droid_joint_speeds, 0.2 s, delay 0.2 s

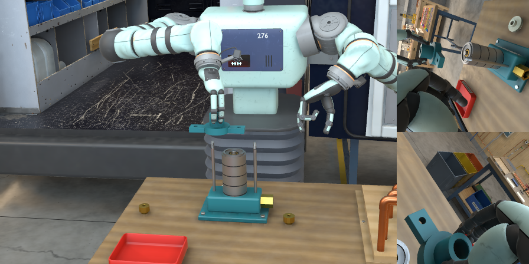R joints 87 43 -63 100 89 -95 89, 532 -35 262, 1 0 -100, 97 26 0, 28, tips 13 18 104, 19 59 105, 3 58 105. L joints 52 52 -23 97 116 -92 -34, 533 191 236, 42 -3 -91, 8 100 0, 26, tips 13 -13 104, 13 -65 105, 5 -37 62. Torso joints 302. Base. Camera 1831 192 673, -93 -19 -32, -19 98 -4

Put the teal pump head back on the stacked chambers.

[-0.06, -0.12, -0.10, 0.08, -0.16, 0.00, 0.19, 0.83, -0.003, -0.017, 0.006, 0.002, 0.013, 0.002, 0.001, 0.006, 0.001, 0.00, 0.00, 0.00, 0.00, 0.00, 0.00, 0.00, 0.68, 0.000, 0.000, 0.000, 0.000, 0.000, 0.000, 0.000, 0.000, 0.000, 0.000, 0.000, 0.000, 0.00]
